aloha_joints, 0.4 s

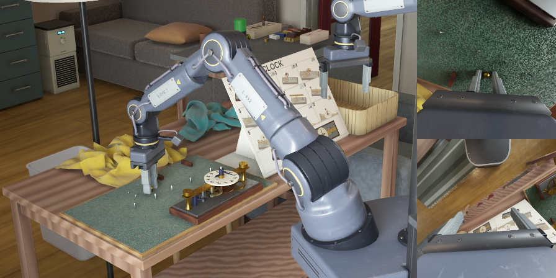R joints -34 26 -5 87 -16 77 35, 443 -42 1048, 0 0 -100, 0 100 0, 110. L joints 8 47 -38 73 12 55 12, 514 486 824, 0 0 -100, -78 63 0, 24. Torso joints 471. Base. Camera -1151 777 1632, 89 -25 -37, -28 -96 -4
[0.142, 0.813, -0.658, 1.275, 0.209, 0.961, 0.203, 0.22, -0.601, 0.447, -0.079, 1.523, -0.271, 1.350, 0.610, 1.00, 0.471, 0.000, 0.000, 0.000]

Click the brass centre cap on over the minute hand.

[0.144, 0.813, -0.658, 1.271, 0.209, 0.965, 0.202, 0.00, -0.601, 0.448, -0.079, 1.523, -0.271, 1.350, 0.610, 1.00, 0.471, 0.000, 0.000, 0.000]
